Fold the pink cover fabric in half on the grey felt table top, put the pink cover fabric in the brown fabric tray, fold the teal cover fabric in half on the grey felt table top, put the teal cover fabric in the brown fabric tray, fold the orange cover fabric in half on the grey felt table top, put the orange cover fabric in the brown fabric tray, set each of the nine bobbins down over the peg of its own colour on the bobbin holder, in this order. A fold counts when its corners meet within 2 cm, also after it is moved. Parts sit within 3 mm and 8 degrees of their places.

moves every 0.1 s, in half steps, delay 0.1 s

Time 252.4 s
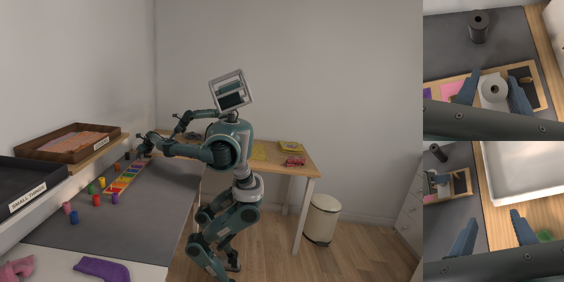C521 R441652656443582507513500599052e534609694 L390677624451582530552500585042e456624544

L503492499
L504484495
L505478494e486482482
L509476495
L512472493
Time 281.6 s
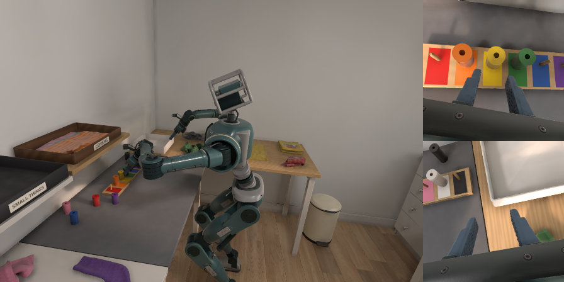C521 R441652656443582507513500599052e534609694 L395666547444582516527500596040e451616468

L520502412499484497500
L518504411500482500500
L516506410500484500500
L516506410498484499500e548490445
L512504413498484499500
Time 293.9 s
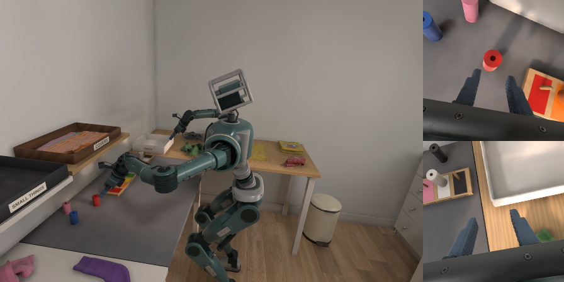C521 R441652656443582507513500599052e534609694 L383669497443582498496500600040e468615446

hold
L500500500
hold
L494502499
L486508496
L478514494
L471520495
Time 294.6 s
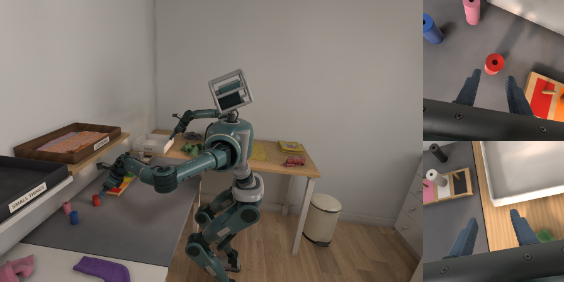C521 R441652656443582507513500599052e534609694 L381670496443582498496500600040e467615447

L470520497
L478520496
L481518498
L483518499
L485518499
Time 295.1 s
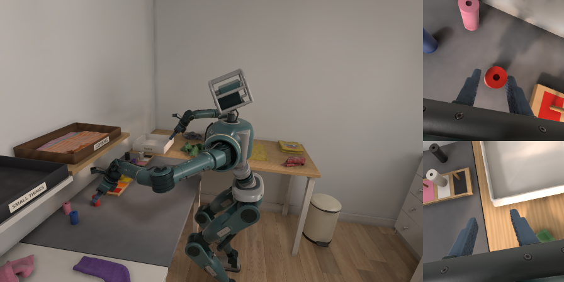C521 R441652656443582507513500599052e534609694 L374675495443582498496500600040e464617450

L485520499
L487520500
L488518501
L493512501
hold
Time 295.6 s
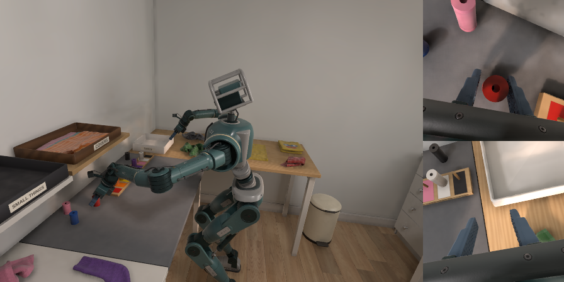C521 R441652656443582507513500599052e534609694 L370680495443582498496500600040e462620453

L500502500
L500500500500500500497
hold
L500500500500500500497
L500500500500500500497
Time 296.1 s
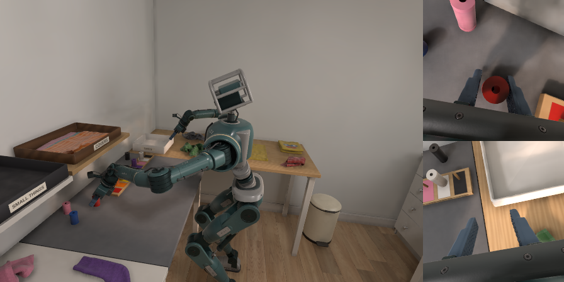C521 R441652656443582507513500599052e534609694 L370681495443582498496500600037e461620454

hold
L500500500500500500497
hold
L500500500500500500497
hold
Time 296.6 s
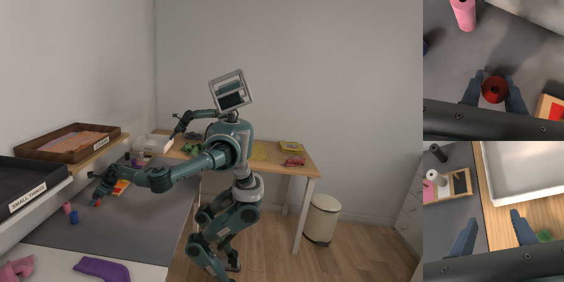C521 R441652656443582507513500599052e534609694 L370681495443582498496500600030e461620454

L500500500500500500497
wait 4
L500488500
L500476500
L501466503
L503464508
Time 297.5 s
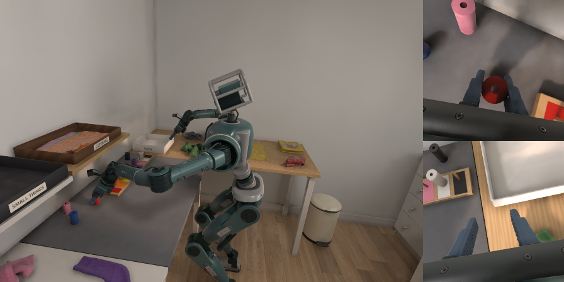C521 R441652656443582507513500599052e534609694 L370677495443582498496500600030e462619453

L507464528500504500500e497478501
L511466547500508500500
L513472561500512500500
L514482569500514500500
L514490569500514500500
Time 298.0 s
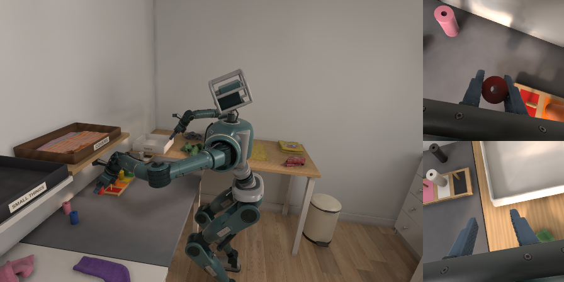C521 R441652656443582507513500599052e534609694 L373669506443582502503500600030e460615455

L513494561500512500500
L512496559500512500500
L511498556500512500500
L508500544500510500500
L506500529500508500500
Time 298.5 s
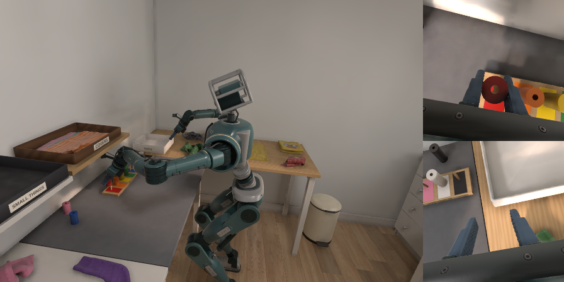C521 R441652656443582507513500599052e534609694 L376667522443582508514500599030e456615460

L504500515
hold
hold
hold
L498506499
L498512499
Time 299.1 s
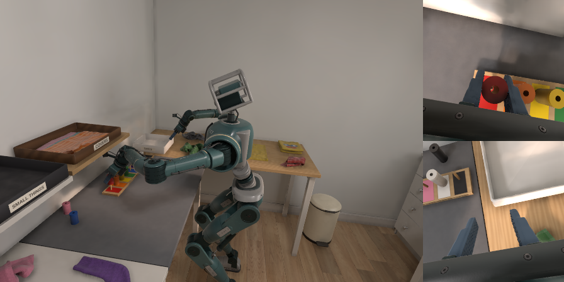C521 R441652656443582507513500599052e534609694 L377668525443582510517500599030e455615462

L497514501
L500514500
L500516500
L500518500
L500520500
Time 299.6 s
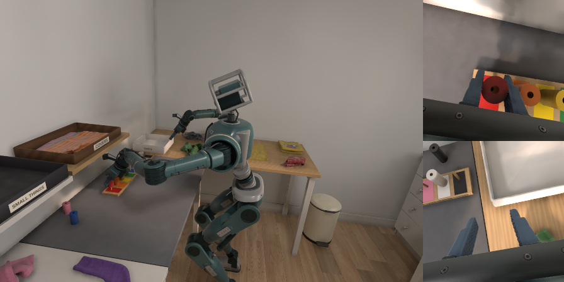C521 R441652656443582507513500599052e534609694 L376672525443582509517500599030e455617462

L500524500
L500524500
L501520498
L500510500
hold
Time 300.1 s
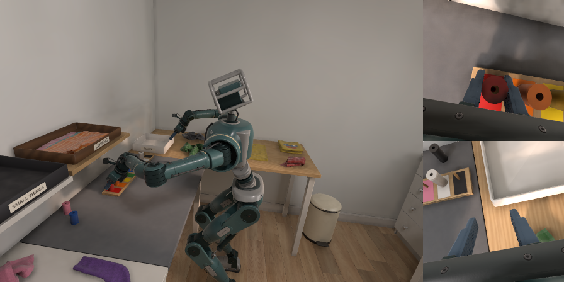C521 R441652656443582507513500599052e534609694 L376677525443582510517500599030e455620463

hold
L500502500500500500510
hold
hold
hold
L501494498
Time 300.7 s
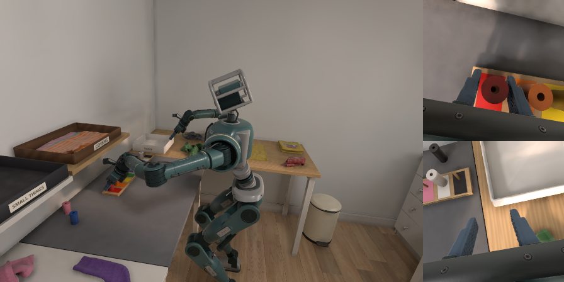C521 R441652656443582507513500599052e534609694 L376677525443582509517500599040e455620463

L503484499
L504476500
L504472500
L508466497
L514460498
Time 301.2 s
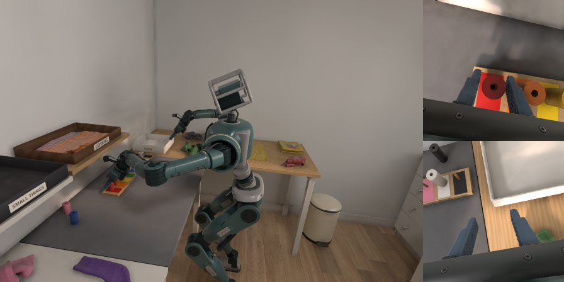C521 R441652656443582507513500599052e534609694 L377673525443582509517500599040e455618462

L518468484500498500500e512478479
L518484458500492500500
L509498434500488500500
L495506412498484499500
L487508410501482498503
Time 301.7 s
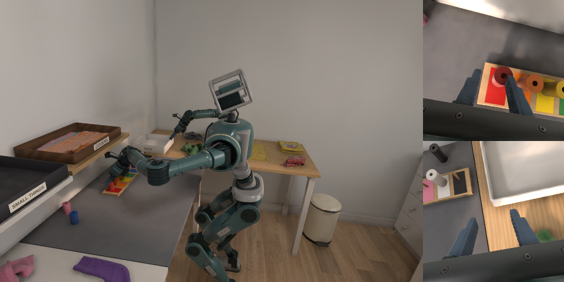C521 R441652656443582507513500599052e534609694 L381666517443582507512500599040e460614455

L486502412500480500503
L487500414500482500500
L487502416500482500500
L487504421500484500500
L488504423498484499500
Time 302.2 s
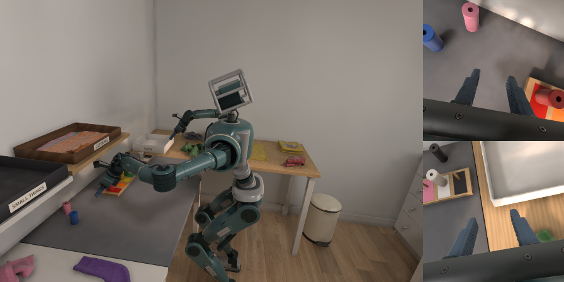C521 R441652656443582507513500599052e534609694 L378667493443582498495499600043e467614447

L487504425498484499500
L486506427500484500500
L484506431500486500500e508496493
L484504435499488502500e508492493
L488502450499490502500
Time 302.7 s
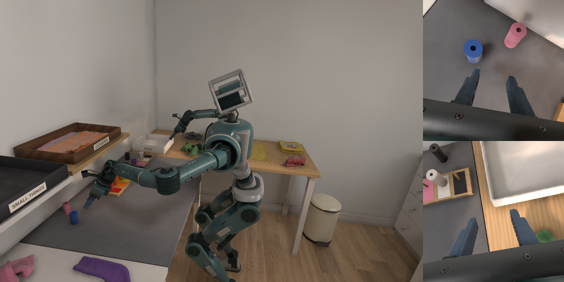C521 R441652656443582507513500599052e534609694 L374669473444582489481500598043e470615444

L492504465500492500500
L495502482
hold
hold
L500500500
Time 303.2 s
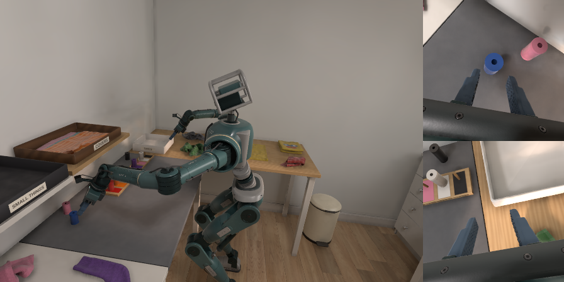C521 R441652656443582507513500599052e534609694 L372669465444582486475500597043e471614443

hold
L495504497
L484510492
L477516489
L476522491
L477522492
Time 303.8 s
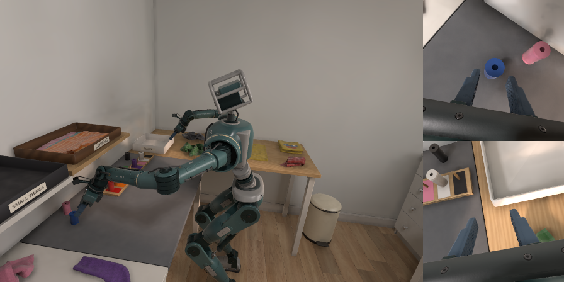C521 R441652656443582507513500599052e534609694 L369671463444582486475500597043e469615445

L479522492
L481522493
L482524496
L484522497
L487518498
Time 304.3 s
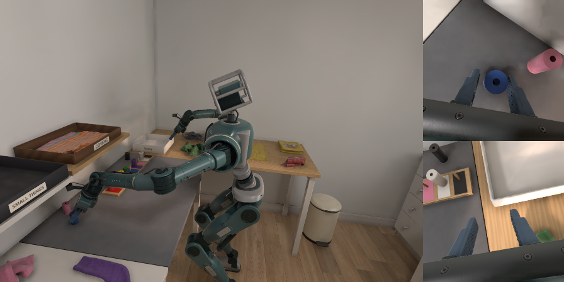C521 R441652656443582507513500599052e534609694 L364678461445582486475500597043e465618449

L492514498
hold
hold
L500500500500500500497
hold
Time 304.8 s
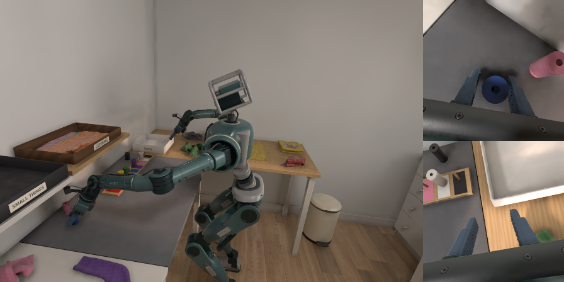C521 R441652656443582507513500599052e534609694 L362681461444582486475500597043e463619451

L500500500500500500497
hold
L500500500500500500497
hold
L500500500500500500497
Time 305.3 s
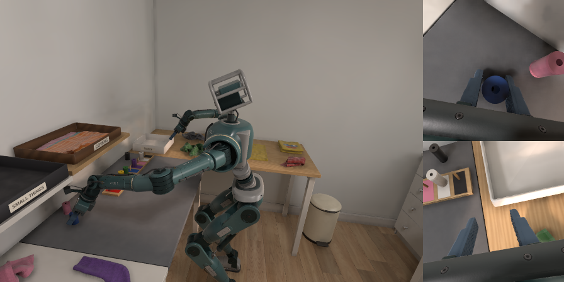C521 R441652656443582507513500599052e534609694 L362681461444582486475500597034e463620451

hold
L500500500500500500497
hold
L501500498500500500497
hold
L500500500
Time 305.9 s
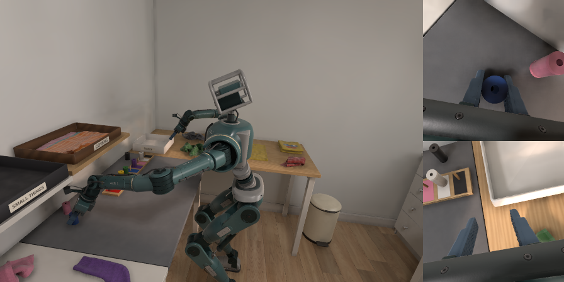C521 R441652656443582507513500599052e534609694 L362681461444582486475500597029e464620451

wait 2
L500488500
L502478501
L505470503
L507468508
L518470524500504500500
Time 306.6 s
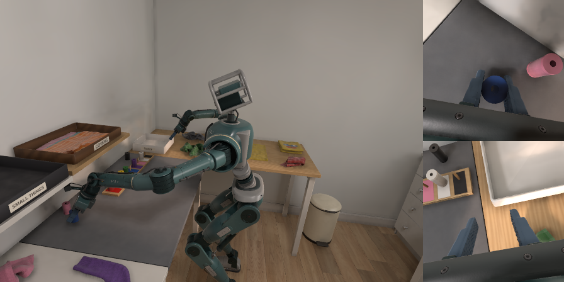C521 R441652656443582507513500599052e534609694 L362677461444582486475500597029e464618450

L529472542500510500500
L539478558500514500500
L541484568500516500500
L540488574500516500500
L540492574501514498500e504488495
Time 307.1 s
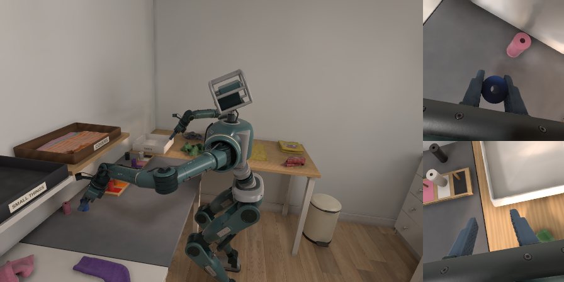C521 R441652656443582507513500599052e534609694 L370670474443582491485500599029e468615446

L539494576501514498500
L539494576500514500500
L538496578500514500500
L537496577500514500500
L537496577500514500500
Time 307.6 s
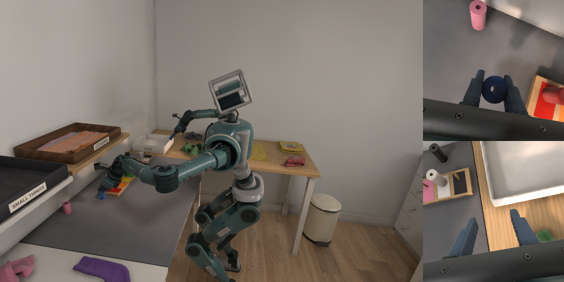C521 R441652656443582507513500599052e534609694 L381668494442582499498500600029e468614446

L537498577501514498500
L534500578501514498500
L534500578500514500500
L531500579500514500500
L526500581500512500500
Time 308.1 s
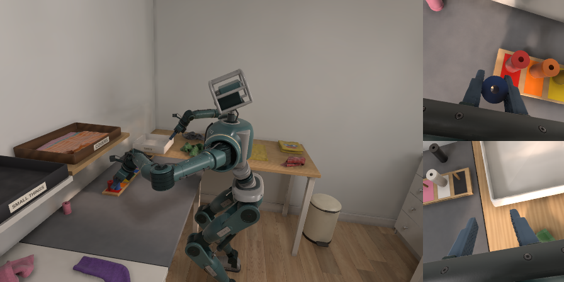C521 R441652656443582507513500599052e534609694 L391668515443582506511500599029e464615450

L521500583500512500500e468498540
L518500584500512500500e465494545
Re500500500 L513498584500512500500
L509500584501512498500e468504553
L506498585503514499500
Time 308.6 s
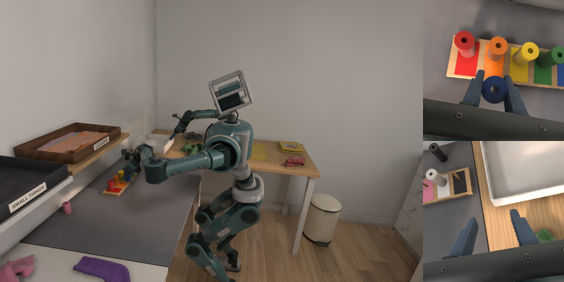C521 R441652656444582507513500599052e534609694 L396668538444582512522500597029e455614462

L504504584500514500500
L499498586499512502500
L497498585500512500500
L494500583502514501500
L487500583502514501500
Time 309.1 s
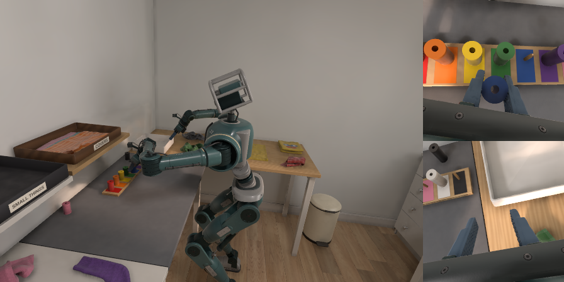C521 R441652656443582507513500599052e534608694 L397667561446582519534500594029e447616479

L477500573500510500500
L465498559500506500500
L458498542
L458500529
L468500516
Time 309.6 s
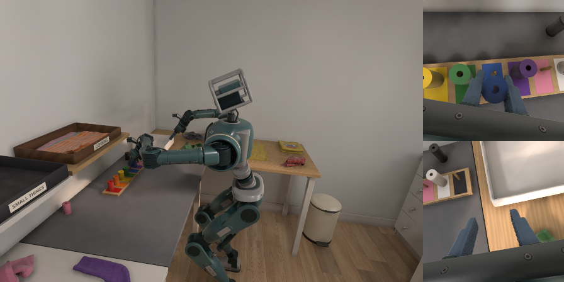C521 R441652656443582507513500599052e534608694 L389667579448582524541500591029e444617496

L480500508
hold
L497500501
hold
hold
L498506499
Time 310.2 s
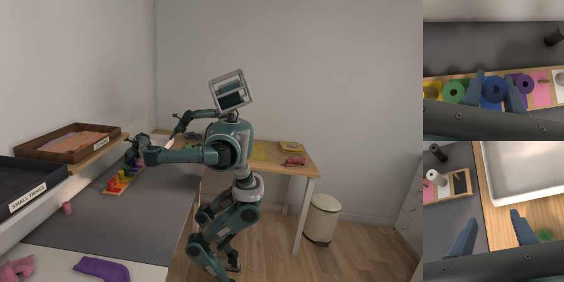C521 R441652656443582507513500599052e534608694 L384667582448582524541500591029e443617500

L498512499
L500514500
L501512498
L501514498
L500518500
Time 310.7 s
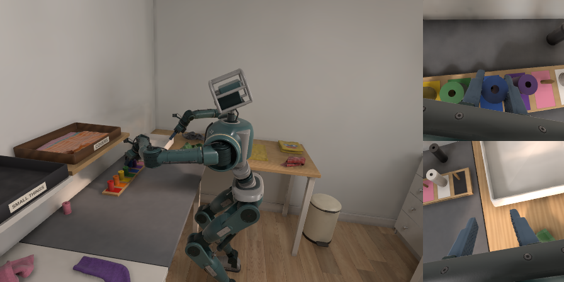C521 R441652656443582507513500599052e534608694 L384670582448582524541500591029e444619500

L501524498
L501524498
L499524497
L501520498
L501512498
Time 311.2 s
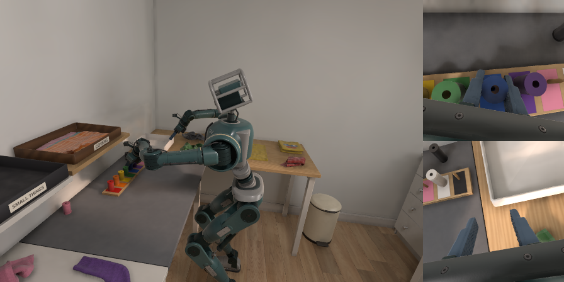C521 R441652656443582507513500599052e534608694 L384676582448582524541500591029e444622501

hold
hold
L499500497500502500510
hold
L500500500500500500500
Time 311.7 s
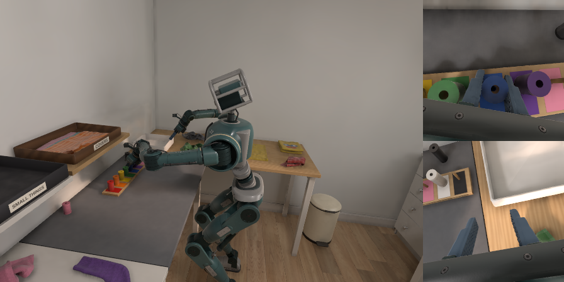C521 R441652656443582507513500599052e534608694 L384677581448582524542500591035e444622501

hold
L502498501
L503488499
L504478497
L508474497
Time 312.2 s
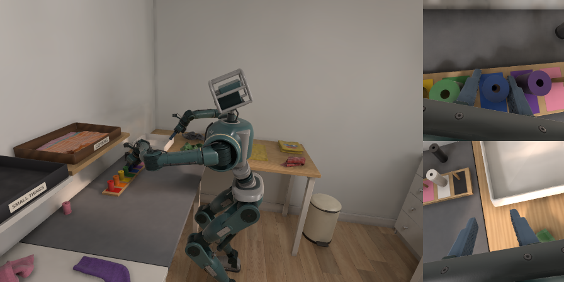C521 R441652656443582507513500599052e534608694 L384676581448582524542500591039e444622500

L512472494
L520466492e498472481
L527464486e499472475
L531474468500498500500
L533488449500494500500
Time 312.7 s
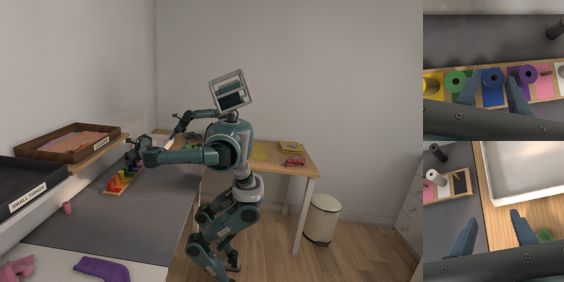C521 R441652656443582507513500599052e534609694 L389668579448582524542500591039e444617496

L523498427498490499500
L510500414498486499503
L500500407500484500500
L495500407500484500500
L491502407501484498500
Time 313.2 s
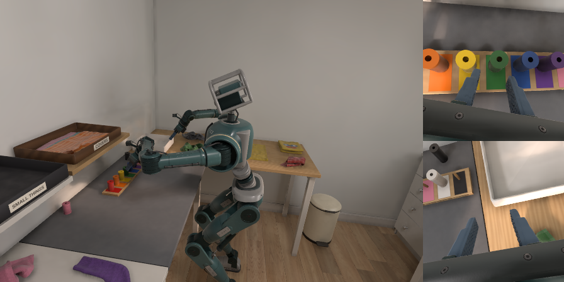C521 R441652656443582507513500599052e534609694 L394666560445582519532500595042e447615478

L489502406501484498500
L486502407498486499500
L484500408498486499500
L481502409500486500500
L481502409500486500500
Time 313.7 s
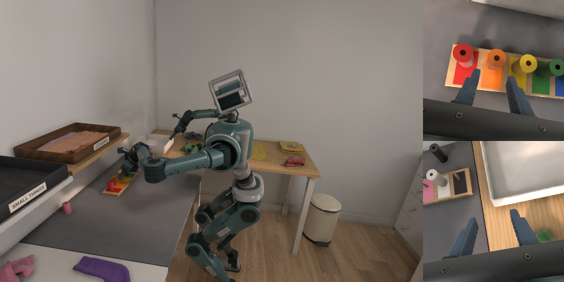C521 R441652656443582507513500599052e534609694 L391667534444582511518500598042e455615462

L478504410500484500500e531490457
L476504411500484500500
L471502411500486500500
L468504414498486499500
L462504418498486499500
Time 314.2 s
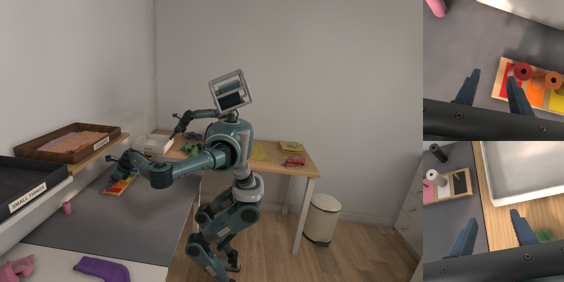C521 R441652656443582507513500599052e534609694 L384667510443582503505499600042e463614451

L459504428500488500500
L454504434499490502500
L448504442499490502500
L443504448500490500500
L438504453500492500500
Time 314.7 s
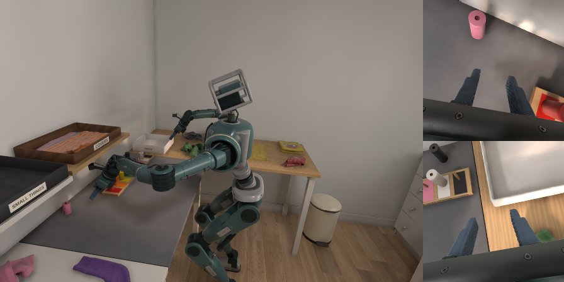C521 R441652656443582507513500599052e534609694 L373668490443582496494500600042e465615449

L442504459500492500500
L449504467500494500500
L462502478499496502500
L477500487
L491500496
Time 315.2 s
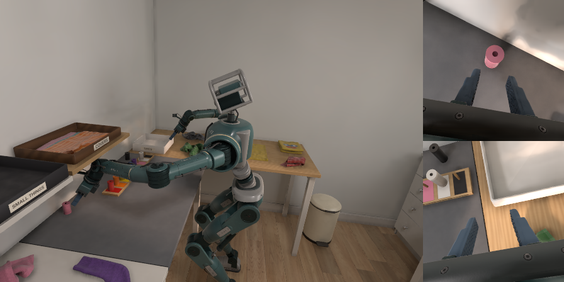C521 R441652656443582507513500599052e534609694 L358670480444582493488500599042e459616456

hold
L500500500500498500500
hold
hold
L490504498
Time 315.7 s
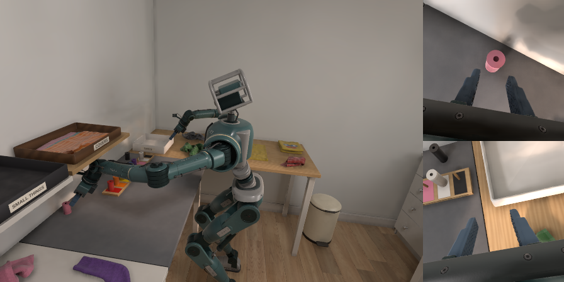C521 R441652656443582507513500599052e534609694 L357670479443582493487500599042e458617457

L480508495
L471514495
L469518494
L473518496
L479516497
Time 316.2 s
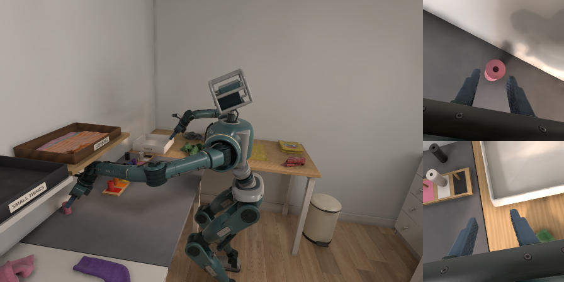C521 R441652656443582507513500599052e534609694 L352672478443582493487500599042e455618463

L481516498
L483520499
L485520499
L486520498
L488518497
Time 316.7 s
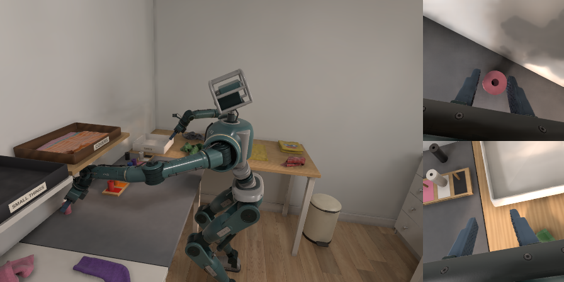C521 R441652656443582507513500599052e534609694 L347677478443582493487500599042e451621470

L491516500
L496508500
hold
hold
L501500498500500500497
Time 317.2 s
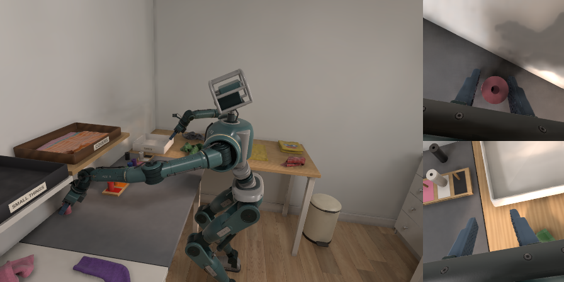C521 R441652656443582507513500599052e534609694 L345681477443582493487500599042e450623474

hold
L500500500500500500497
L500500500500500500497
hold
L500500500500500500497
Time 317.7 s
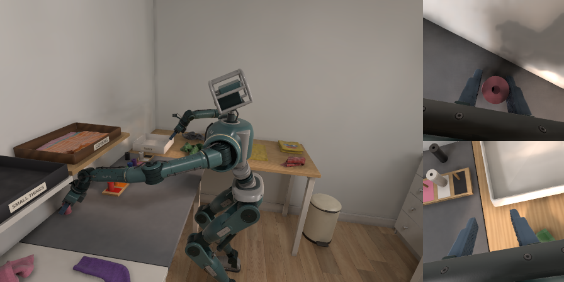C521 R441652656443582507513500599052e534609694 L345681477443582493487500599036e450623474

hold
L500500500500500500497
hold
L500500500500500500497
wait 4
L500490500
L502480501
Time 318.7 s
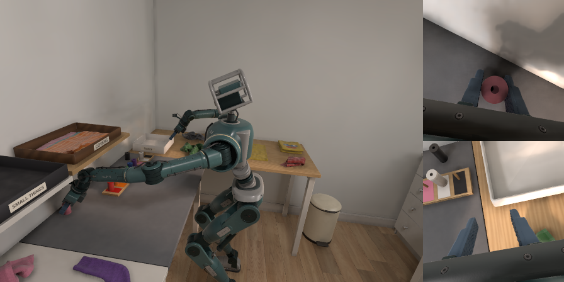C521 R441652656443582507513500599052e534609694 L345681477443582493487500599032e450623474

L507470503
L514468507e509476471
L529472514500502500500e519474456
L548476525500506500500
L564482533500508500500
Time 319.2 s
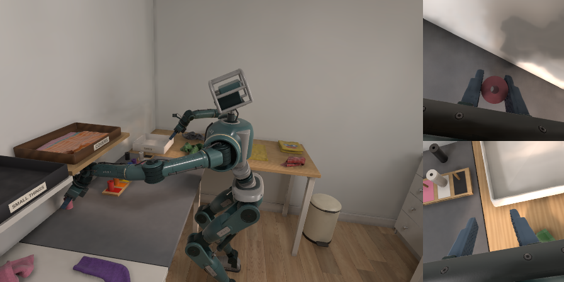C521 R441652656443582507513500599052e534609694 L348673479443582493487500599032e452619467

L571486538501508498500
L570490544501508498500
L567490550500510500500
L566492553500510500500
L564492557501510498500
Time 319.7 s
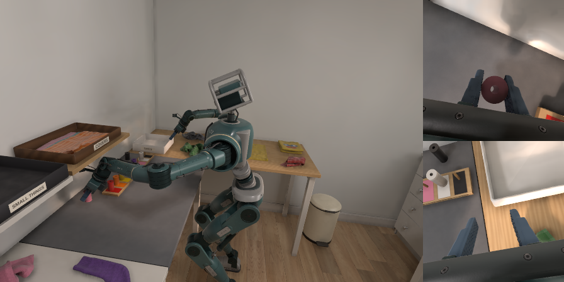C521 R441652656443582507513500599052e534609694 L366670490442582497495500600032e462615453

L562494560501512498500
L560494560500512500500
L557496562500512500500e501490498
L553496565501512498500e496490503
L549498570501512498500
